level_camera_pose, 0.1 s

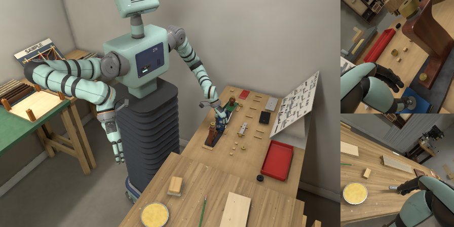R -209 661 615, 1 100 0, 29 0 -96, 81, tips 13 -10 103, 18 89 104, 3 90 105. L 251 1029 1142, 0 100 0, -70 0 72, 18, tips 14 -26 103, 20 -56 104, 6 -56 104. Base. Camera 1081, -3 63 77, 100 5 0
R448665404501600500529500404081t500500500i500500500m500500500 L563757535500600500430500572018t500500500i500500500m500500500 B500500500

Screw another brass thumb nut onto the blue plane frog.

L568754528500600500427500568034t499511502i500492501m500492501
